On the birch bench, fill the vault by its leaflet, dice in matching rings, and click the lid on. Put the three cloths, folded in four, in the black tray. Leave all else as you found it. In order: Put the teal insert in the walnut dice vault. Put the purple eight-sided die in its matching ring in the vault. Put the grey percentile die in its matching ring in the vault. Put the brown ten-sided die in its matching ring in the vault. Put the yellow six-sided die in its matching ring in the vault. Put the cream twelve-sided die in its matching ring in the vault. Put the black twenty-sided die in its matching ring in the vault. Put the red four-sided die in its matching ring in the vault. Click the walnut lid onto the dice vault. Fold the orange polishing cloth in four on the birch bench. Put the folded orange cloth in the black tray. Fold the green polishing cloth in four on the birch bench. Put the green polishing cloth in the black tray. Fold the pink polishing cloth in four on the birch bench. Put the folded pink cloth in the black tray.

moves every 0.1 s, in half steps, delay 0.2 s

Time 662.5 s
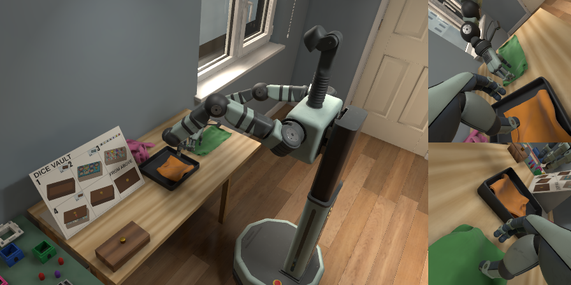C538 R499790610502600503441503420043t513511604i520567605m505568605r492534555e576711626 L483763565502600508474508404040t513487605i520434605m505434606r492466555e517672527

R505502497
R505508497
R505514497
R504516499
R504514499
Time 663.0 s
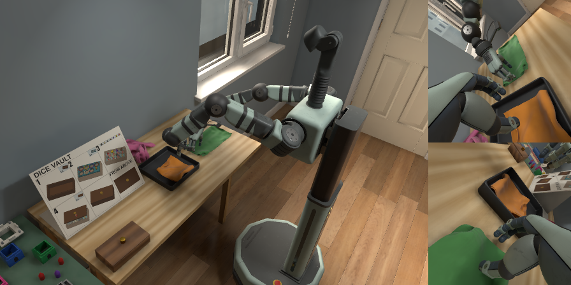C538 R498791609502600503441503420043t513511604i520567605m505568605r492534555e576712626 L483763565502600508474508404040t513487605i520434605m505434606r492466555e518672527

R506510498
hold
R506500498
hold
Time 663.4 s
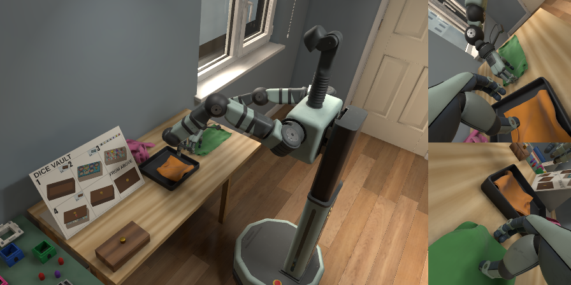C538 R498794609502600502441503420043t513511604i520567605m505568605r492534555e576717624 L482763565502600508474508404040t513487605i520434605m505434606r492466555e518672527

hold
hold
R504500499
R504502499
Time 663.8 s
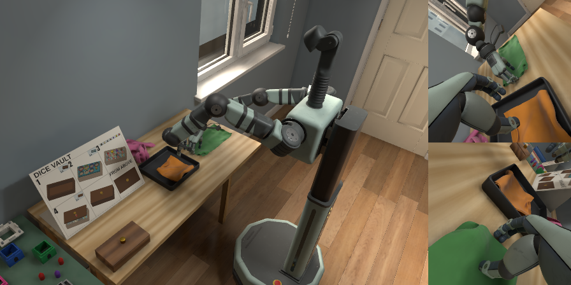C538 R498795609502600502441503420043t513511604i520567605m505568605r492534555e576718624 L483763565502600508474508404040t513487605i520434605m505434606r492466555e518672527

R507504500
R507506500
hold
R508506501
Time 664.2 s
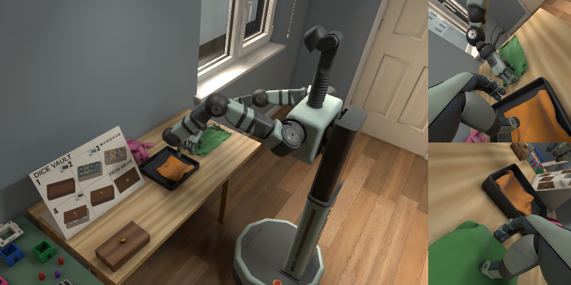C538 R498795609502600502441503420043t513511604i520567605m505567605r492534555e577719624 L483763565502600508474508404040t513487605i520434605m505434606r492466555e518672527

hold
Ri500501500
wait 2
Rm500501501
R507504500
Ri501501500
Rt499500501m500502501
Ri501502500
Ri500501500
R508504501t499502500i499498500m500499501
R510504503502500499500t500505499i499494500m500495500
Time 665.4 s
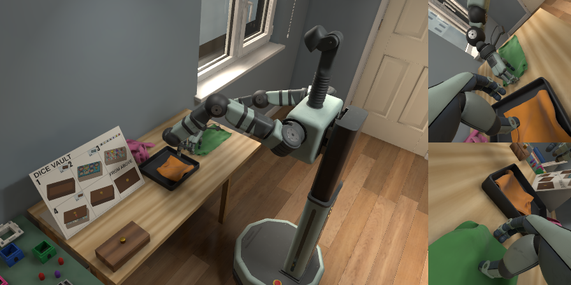C538 R498795609502600502441503420044t513511605i521568605m505567605r492534555e577720623 L483763565502600508474508404040t513487605i520434605m505434606r492466555e517672527

R511504505503500498500t500508499i500491500m500492500
R512504506t500511500i500489500m500488500
R513504508t500511500i500489500m500488500
R513504508t500503500i500497500m500499500
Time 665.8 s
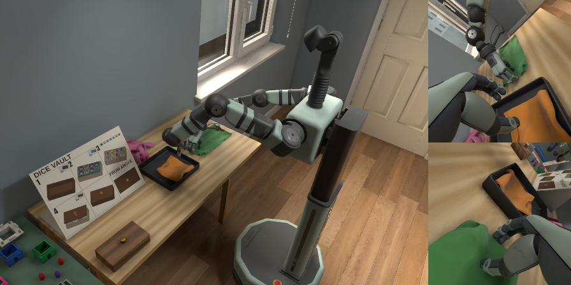C538 R498795609502600504441504419033t513516604i520562605m505562605r492534555e576719623 L483763565502600508474508404040t513487605i520434605m505434606r492466555e517672527

R515504507t501510497i499493498m500496498r500500498
R513504505t501516495i499490497m499493497
R512504506t501516495m499492497r500500497
R509500506t501510497m500495499
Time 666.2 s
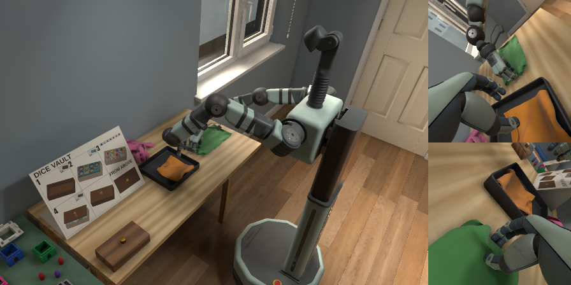C538 R499795611503600504441504420016t513526603i520555605m505555604r492534554e577717625 L483763565502600508474508404040t513487605i520434605m505434606r492466555e517672527

R512500506i499496499m500497499r500500498
R512502506t501505498i499495499r500500498
R510502508t501506498m500496499r500500498
Rr500500498
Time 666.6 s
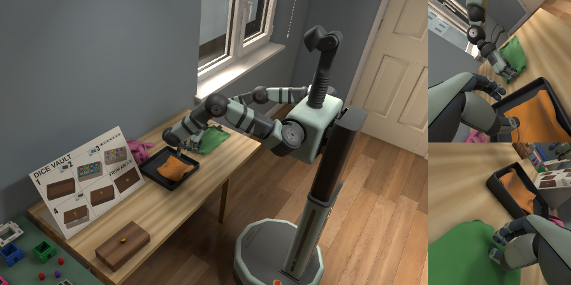C538 R500796612503600504441505420002t513535601i519550604m505549603r492534551e577716626 L483763565502600508474508404040t513487605i520434605m505434606r492466555e518672527

Rr500501498
Rt501503499i500496499m500498500r500501498
Rt500501500i500497500m500499500
Rt500498501i500498500m500500501r500501499
R506498501500500500500t500499501r500501500
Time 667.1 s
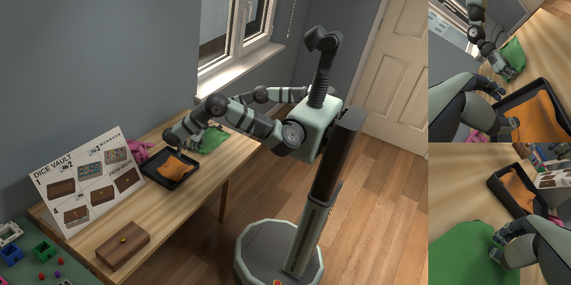C538 R500796612502600504441504420002t513534602i520549604m505549604r492535548e577716627 L483763565502600508474508404040t513487605i520434605m505434606r492466555e517672527

R507500500t500505499i499496499m500497499
R507502500t501510496i499493498m500494497
Rt501510496
Rt501510496r500501499
Rm499495498
hold
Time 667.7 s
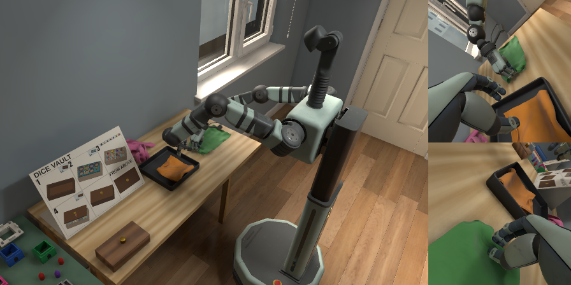C538 R500795612502600504441504420001t513534602i520548604m506548604r492536547e577715627 L483763565502600508474508404040t513487605i520434605m505434606r492466555e518672527

Ri499493498
hold
Rt501511496m500494498
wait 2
R508496501i498493498
R511490502498500501500m499494497
R510482503497500502500t501512495
R509474506495500503500i499492497
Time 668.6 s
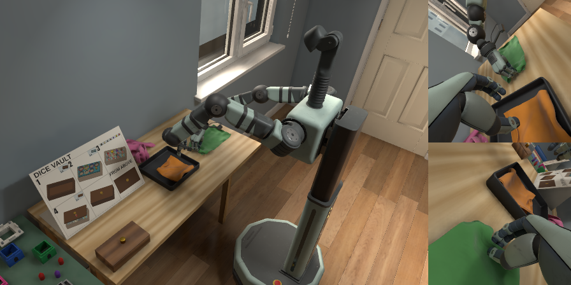C538 R501795612503600504441505420001t513534603i520548605m506547604r492537547e577715627 L483763565502600508474508404040t513487605i520434605m505434606r492466555e517672527

R512474506
R512474506497500502500
R510476508497500502500
R511476509497500502500
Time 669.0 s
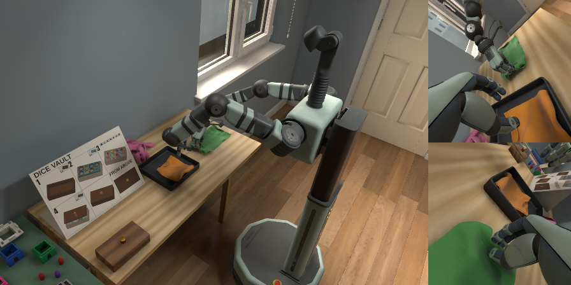C538 R502792614501600501441502420001t513534603i520547605m505547604r492537547e577709631 L483763565502600508474508404040t513487605i520434605m505434606r492466555e518672527

R513476508497500502500
R514476510
R513478508498500501500
R511478509497498502500
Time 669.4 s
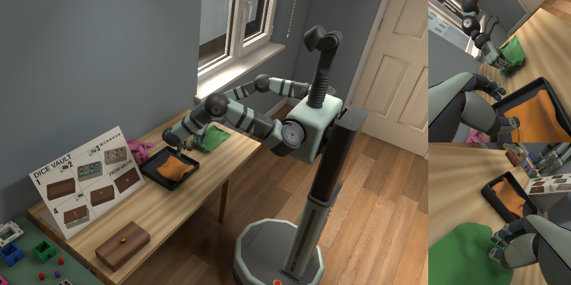C538 R504787616499600499441499420001t513534603i520547605m505547604r492537547e578703634 L482763565502600508474508404040t513487605i520434605m505434606r492466555e518672527

R509482509
R507488507
R507492503
R506496501
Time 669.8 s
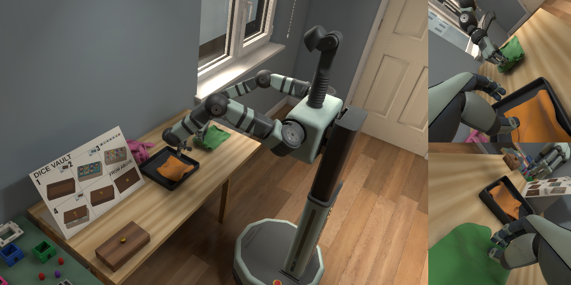C538 R505783617498600498441497419001t513534603i520547605m505547604r492537547e580699637 L483763565502600508474508404040t513487605i520434605m505434606r492466555e518672527

hold
hold
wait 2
R503500500
hold
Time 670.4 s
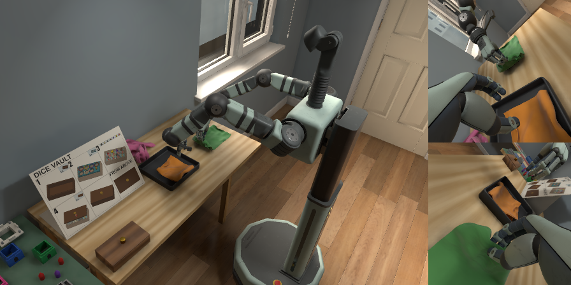C538 R506782618499600498441497419001t513534603i520547605m505547604r492537547e580698637 L483763565502600508474508404040t513487605i520434605m505434606r492466555e517672527

R502498499
hold
hold
hold
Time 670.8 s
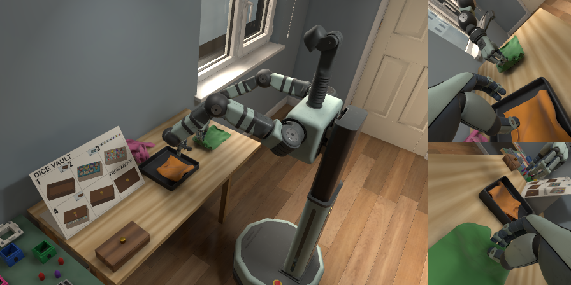C538 R505782618499600497441497419001t513534603i520547605m505547604r492537547e580698637 L483763565502600508474508404040t513487605i520434605m505434606r492466555e518672527

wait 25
R508494504
R511490509498502501500
R516484516
R518482519497500502500
R519480521
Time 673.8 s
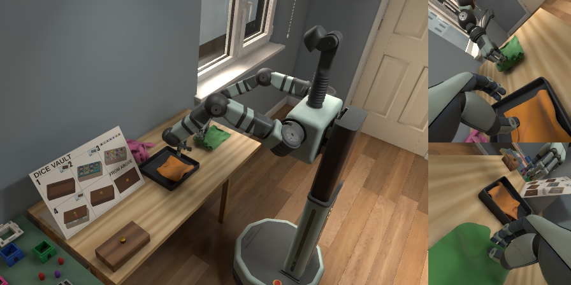C538 R506781619498600497440496420001t513534603i520547605m505547604r492537547e580697638 L482763565502600508474508404040t513487605i520434605m505434606r492466555e518672527

R518480522497500502500
R517480520
R519482521497500502500
R519482521
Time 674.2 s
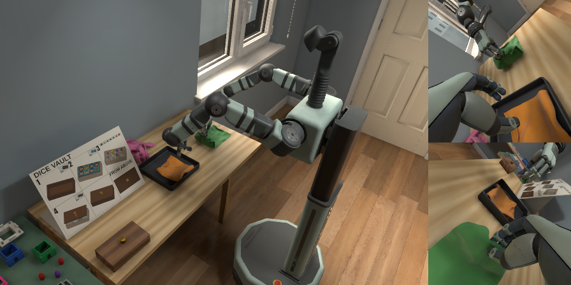C538 R510778624497600495441494420001t513534603i520547605m505547604r492537547e583693642 L483763565502600508474508404040t513487605i520434605m505434606r492466555e518672527

R519480521500500503500
R518480519498500504500
R518482519497500502500
R518484522497500502500
